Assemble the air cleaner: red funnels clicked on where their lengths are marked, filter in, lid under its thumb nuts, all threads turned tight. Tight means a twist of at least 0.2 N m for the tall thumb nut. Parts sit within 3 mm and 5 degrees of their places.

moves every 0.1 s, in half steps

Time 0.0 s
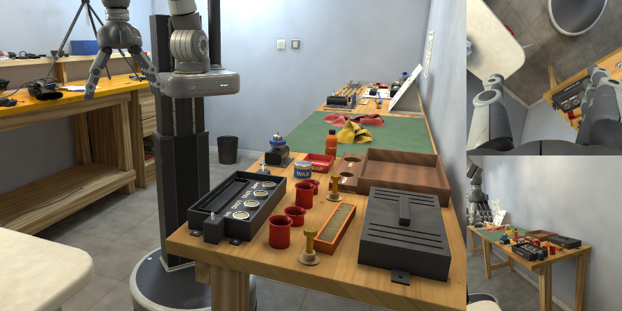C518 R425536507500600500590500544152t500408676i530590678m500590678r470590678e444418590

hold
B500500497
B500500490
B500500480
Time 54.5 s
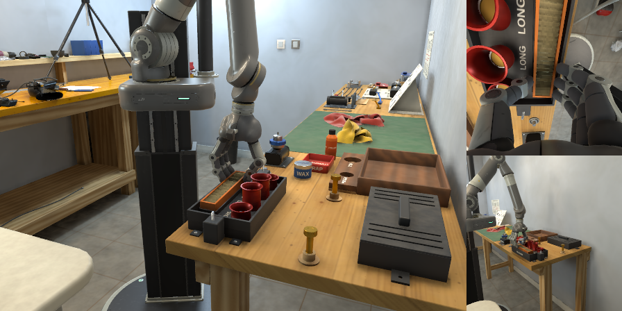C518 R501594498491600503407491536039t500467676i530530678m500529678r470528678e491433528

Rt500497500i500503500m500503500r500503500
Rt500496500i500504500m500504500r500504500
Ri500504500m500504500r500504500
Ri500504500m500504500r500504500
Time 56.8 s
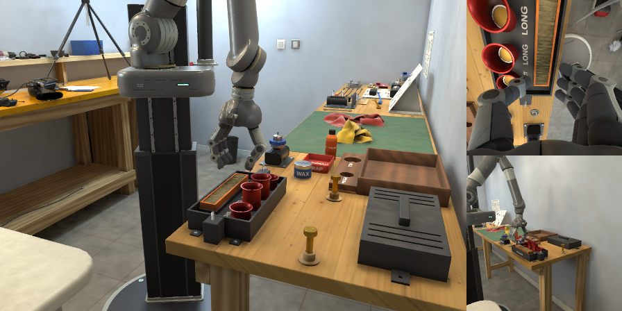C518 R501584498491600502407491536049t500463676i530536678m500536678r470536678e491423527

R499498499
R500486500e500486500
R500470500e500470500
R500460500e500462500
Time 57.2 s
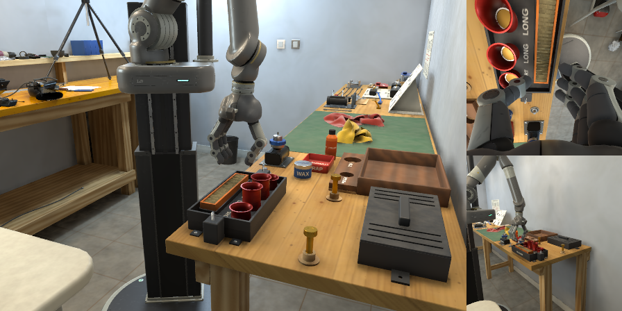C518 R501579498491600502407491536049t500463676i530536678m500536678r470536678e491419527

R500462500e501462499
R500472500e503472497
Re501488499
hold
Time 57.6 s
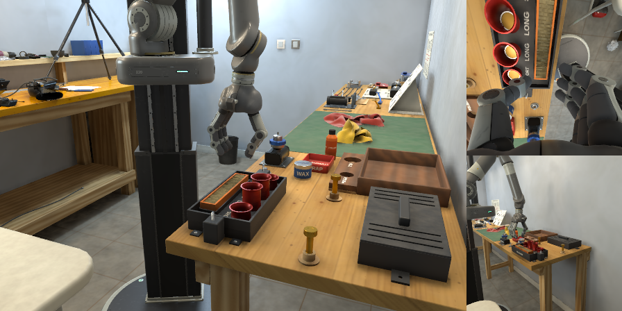C518 R501575498491600502407491536049t500463676i530536678m500536678r470536678e491413527

hold
hold
R499498501
hold
R499498499
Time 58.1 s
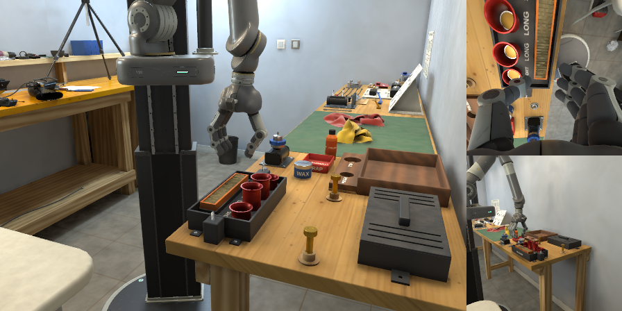C518 R501575498491600502407491536049t500463676i530536678m500536678r470536678e491413527

R497500497 B500500501
B500500503
R499500499 B500500505
R499498499 B501500506
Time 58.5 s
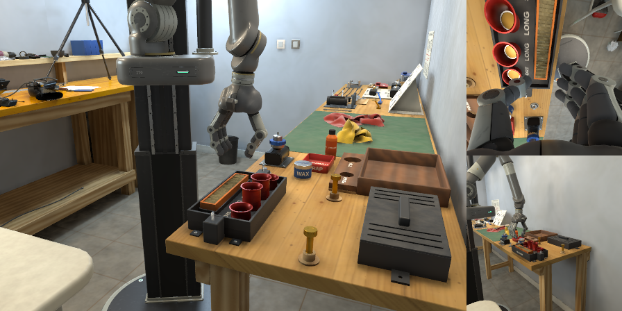C518 R501575498491600502407491536049t500463676i530536678m500536678r470536678e491413527

R496498499500502500500 B501500507
R493500496 B500500508
R492500494501504499500 B500500510
R492500494 B500500512
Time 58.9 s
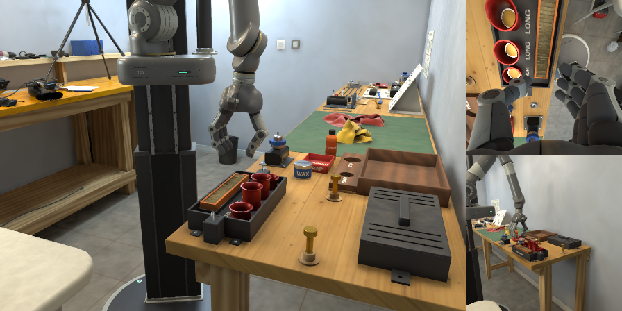C518 R502575499492600503407491535049t500463676i530536678m500536678r470536678e491413527

R492500491500504500500 B500500512
R489500491500504500500 B500500513
R487500490500504500500 B501500514
R487500490500506500500 B501500515
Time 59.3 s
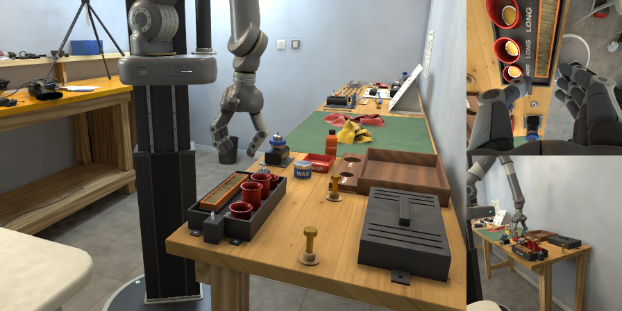C518 R502575499492600503406491534049t500463676i530536678m500536678r470536678e492413527

R486500488500506500500 B500500515
R485500487500506500500 B500500516
R483498488500506500500 B501500518
R485498487499506501500 B501500519
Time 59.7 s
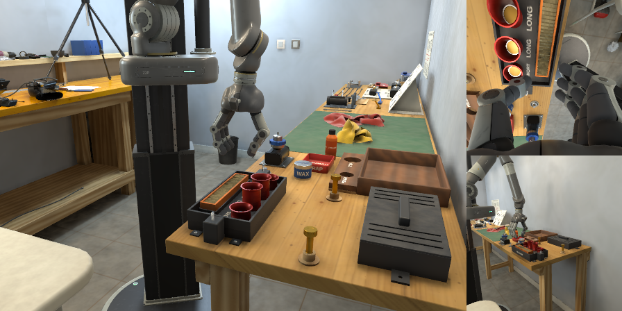C518 R503575500492600503406491533049t500463676i530536678m500536678r470536678e493413528

R483500486499508501500 B500500519
R480500486500508500500 B500500520
R480500486500506500500 B501500522
R480500483500508500500 B501500522
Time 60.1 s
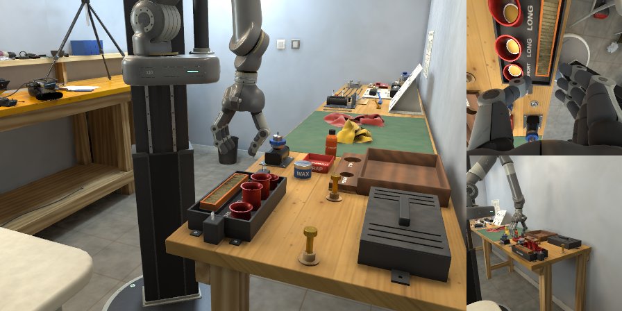C518 R503574500492600502406491533049t500463676i530536678m500536678r470536678e494413529

R480500483500508500500 B500500522
R478500483500508500500 B500500523
R478500483500508500500 B501500523
R478500480500510500500 B501500523
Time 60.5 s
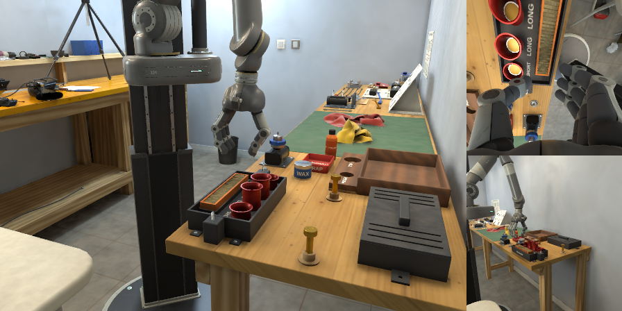C518 R504575500492600502406491532049t500463676i530536678m500536678r470536678e495412529

R479500478500510500500 B500500523
R478500480500508500500 B500500524
R476500481500508500500 B501500525
R476500481500510500500 B501500525
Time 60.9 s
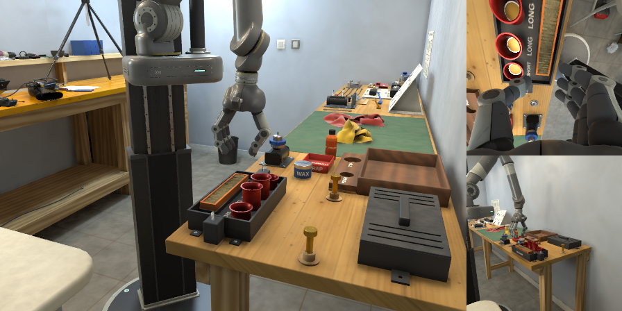C518 R504575501492600502406491532049t500463676i530536678m500536678r470536678e496412529

R476500478500510500500 B501500524
R475500480499510501500 B501500524
R475500480499510501500 B500500524
R478500480500510500500 B500500523
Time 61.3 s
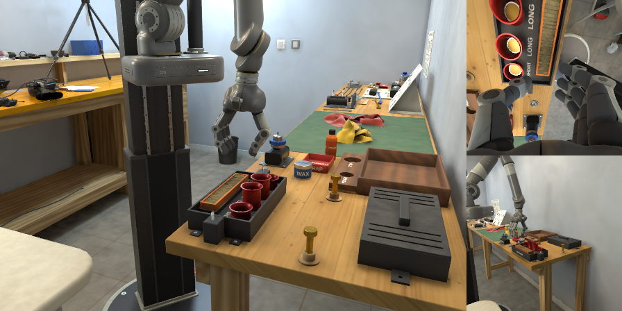C518 R504575500491600502406491532049t500463676i530536678m500536678r470536678e497412529

R476500481500510500500 B501500524
R476500481500508500500 B501500524
R478500480500508500500 B500500522
R478498480500510500500 B500500522
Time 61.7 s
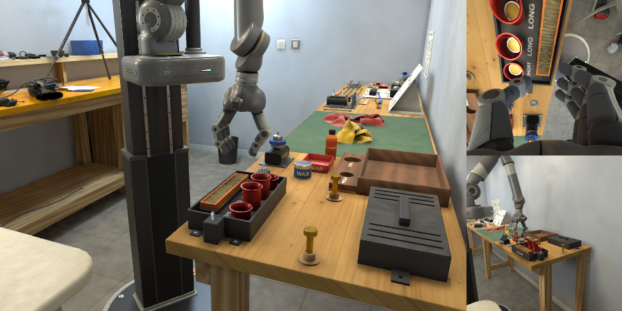C518 R504575500492600502406491532049t500463676i530536678m500536678r470536678e498412529

R478498483500510500500 B501500522
R479500481500508500500 B501500522
R481502480500508500500 B501500520
R479500481500508500500 B500500520
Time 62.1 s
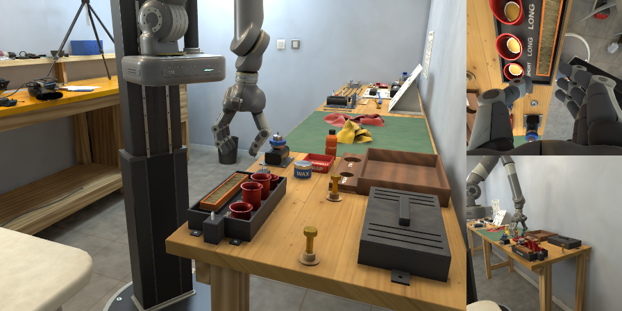C518 R504575500492600502406492532049t500463676i530536678m500536678r470536678e499412529

R479500484500508500500 B500500519
R480500486499508501500 B500500519
R482500484499508501500 B501500517
R483500483500508500500 B501500516
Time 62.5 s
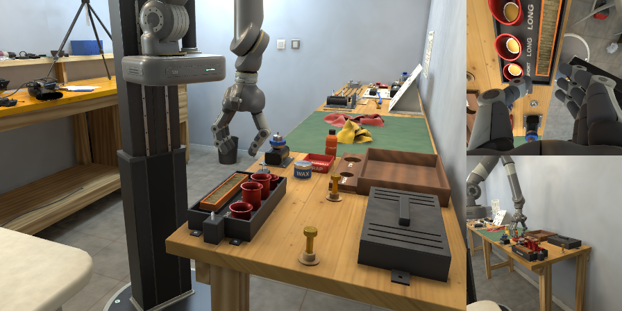C518 R503575500491600502406491533049t500463676i530536678m500536678r470536678e500412529

R482500484500506500500 B501500515
R483500486500506500500 B500500515
R486498488500506500500 B500500514
R486500488500506500500 B500500513
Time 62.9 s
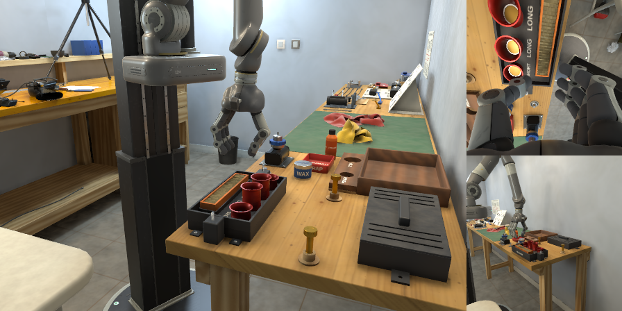C518 R503575500492600502406491533049t500463676i530536678m500536678r470536678e500412529

R486500488500506500500 B500500511
R486500488500504500500 B500500509
R487500490500504500500 B501500509
R490500493500504500500 B501500508
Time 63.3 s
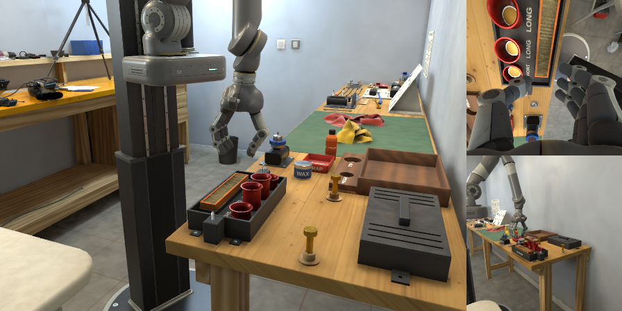C518 R502575499492600502406492534049t500463676i530536678m500536678r470536678e500412528

R493500493500504500500 B500500506
R493500493 B500500505
R493500496500502500500 B500500504
R496500496
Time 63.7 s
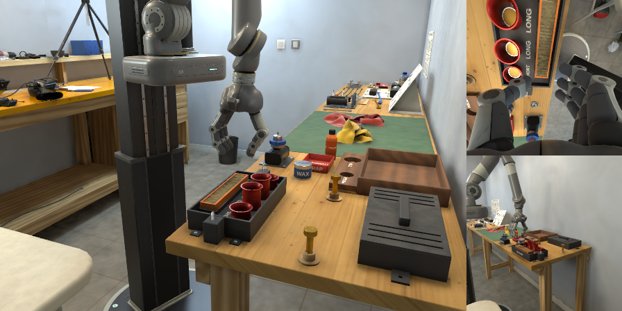C518 R502575499492600502406492534049t500463676i530536678m500536678r470536678e500412528

R496500496500502500500 B500500501
hold
R499500499
R499500499
hold
